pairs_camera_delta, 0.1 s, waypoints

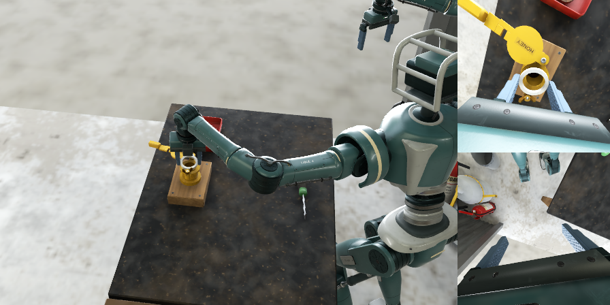R 508 -387 1891, -2 73 68, -88 31 -37, 110. L -130 27 1762, -2 63 77, 100 -2 4, 56. Base. Camera 2204, 2 -73 -68

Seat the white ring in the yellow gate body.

R: position x=+0 y=+0 z=+1 | L: position x=+0 y=+10 z=+8 rotation rx=+2.1 ry=+0.1 rz=+0.0 grip=-10 | base forward=+0 left=+0 turn_left=+0.0
